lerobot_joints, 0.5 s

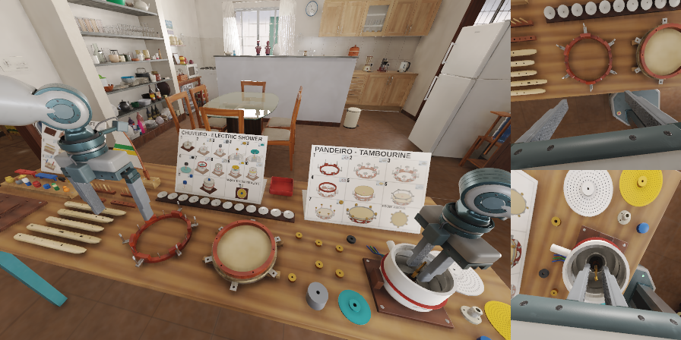R joints 89 70 -86 128 -88 93 -41, 454 -364 107, 0 0 -100, -99 -16 0, 27. L joints -12 124 17 127 118 -72 41, 419 397 237, 0 0 -100, 0 -100 0, 128. Torso joints 636. Base. Camera 142 13 580, 82 13 -55, 15 -99 0
{"right_j1.pos": 89.1, "right_j2.pos": 70.2, "right_j3.pos": -85.9, "right_j4.pos": 128.2, "right_j5.pos": -88.2, "right_j6.pos": 92.8, "right_j7.pos": -41.0, "right_grip.pos": 21, "left_j1.pos": -12.2, "left_j2.pos": 123.7, "left_j3.pos": 16.7, "left_j4.pos": 127.2, "left_j5.pos": 118.2, "left_j6.pos": -72.2, "left_j7.pos": 41.5, "left_grip.pos": 100, "t1.pos": 635.5, "forward.pos": 0.0, "left.pos": 0.0, "turn_left.pos": 0.0}

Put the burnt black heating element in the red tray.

{"right_j1.pos": 86.1, "right_j2.pos": 70.3, "right_j3.pos": -88.8, "right_j4.pos": 128.3, "right_j5.pos": -92.6, "right_j6.pos": 88.8, "right_j7.pos": -41.1, "right_grip.pos": 21, "left_j1.pos": -12.5, "left_j2.pos": 123.6, "left_j3.pos": 16.5, "left_j4.pos": 127.4, "left_j5.pos": 117.8, "left_j6.pos": -71.9, "left_j7.pos": 41.6, "left_grip.pos": 100, "t1.pos": 638.1, "forward.pos": -0.1, "left.pos": 0.0, "turn_left.pos": 0.0}
